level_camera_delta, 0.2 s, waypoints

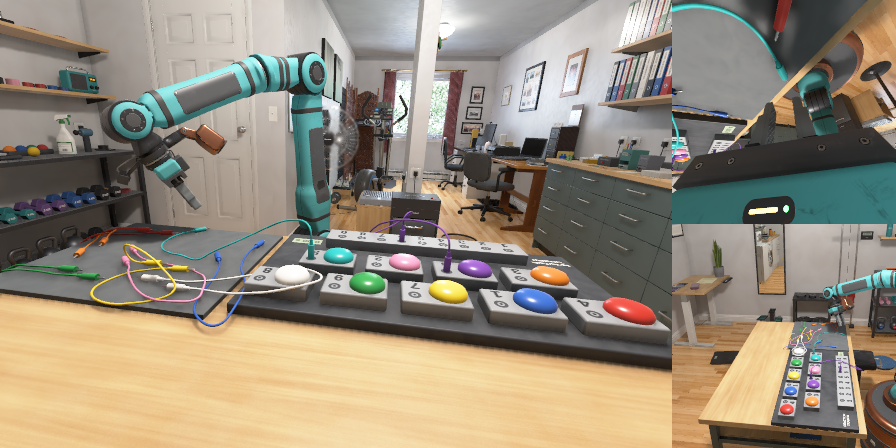R -353 199 799, 43 85 31, -59 1 81, 25. Base. Camera 289, 1 29 96, 100 -3 0

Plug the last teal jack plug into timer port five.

R498510502502498500500 B500500500
